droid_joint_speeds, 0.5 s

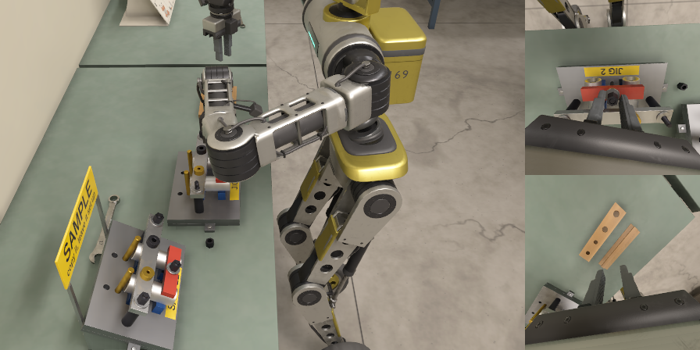R joints 70 88 -67 133 -89 93 89, 299 -330 172, 0 0 -100, -69 -72 0, 28. L joints 84 29 -95 120 81 -86 70, 331 65 108, 0 1 -100, 36 93 1, 25. Torso joints 437. Base. Camera 355 1099 924, -9 -76 -65, -99 12 0

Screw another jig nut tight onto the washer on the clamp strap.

[0.00, 0.00, 0.00, 0.00, 0.00, 0.00, 0.00, 0.75, -0.09, 0.01, 0.09, 0.00, -0.04, -0.07, 2.08, 1.00, 0.002, 0.000, 0.000, 0.000]
